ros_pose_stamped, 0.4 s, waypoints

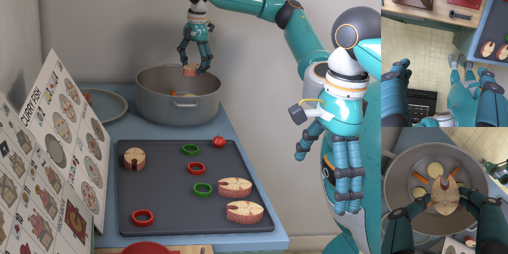R 352 -582 149, -2 0 -100, -56 83 1, 49, tips 0 -33 145, 12 34 147, -12 33 147. L 376 244 264, 0 0 -100, 0 -100 0, 126, tips 0 75 145, 12 -74 147, -12 -74 147. Base. Camera 776 783 651, -27 -85 -45, -96 26 8
right_pose: {position: {x: 0.3520, y: -0.5820, z: 0.1495}, orientation: {x: 0.295, y: -0.955, z: -0.002, w: 0.009}}
right_gripper: {position: 0.0492}
right_thumb: {thumb_x: 0.0000, thumb_y: -0.0328, thumb_z: 0.1452}
right_index: {index_x: 0.0115, index_y: 0.0336, index_z: 0.1469}
right_middle: {middle_x: -0.0115, middle_y: 0.0335, middle_z: 0.1466}
left_pose: {position: {x: 0.3761, y: 0.2438, z: 0.2639}, orientation: {x: 1.000, y: 0.001, z: 0.000, w: 0.001}}
left_gripper: {position: 0.1261}
left_thumb: {thumb_x: 0.0000, thumb_y: 0.0751, thumb_z: 0.1454}
left_index: {index_x: 0.0115, index_y: -0.0741, index_z: 0.1465}
left_middle: {middle_x: -0.0115, middle_y: -0.0741, middle_z: 0.1465}
base: {forward: 0.0000, left: 0.0000, turn_left: 0.000}

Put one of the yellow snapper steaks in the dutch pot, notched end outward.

right_pose: {position: {x: 0.3365, y: -0.6276, z: 0.0736}, orientation: {x: 0.322, y: -0.947, z: 0.000, w: 0.011}}
right_gripper: {position: 0.0343}
right_thumb: {thumb_x: 0.0000, thumb_y: -0.0270, thumb_z: 0.1444}
right_index: {index_x: 0.0115, index_y: 0.0298, index_z: 0.1465}
right_middle: {middle_x: -0.0115, middle_y: 0.0290, middle_z: 0.1458}
left_pose: {position: {x: 0.3763, y: 0.2437, z: 0.2638}, orientation: {x: 1.000, y: 0.001, z: 0.000, w: 0.001}}
base: {forward: -0.0001, left: -0.0002, turn_left: 0.000}
